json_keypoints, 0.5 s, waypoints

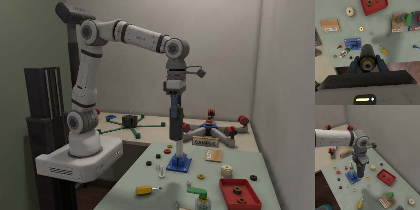R 532 -81 268, -1 0 -100, 0 -100 0, 50. Camera 704 -822 465, -30 93 -22, 95 31 -1
{"arm": {"points": [532.9, -80.7, 387.6, 531.6, -46.2, 267.5, 531.8, -115.9, 267.7]}}

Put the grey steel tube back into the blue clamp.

{"arm": {"points": [525.3, 25.9, 456.1, 524.2, 55.6, 336.1, 524.4, -4.2, 336.1]}}
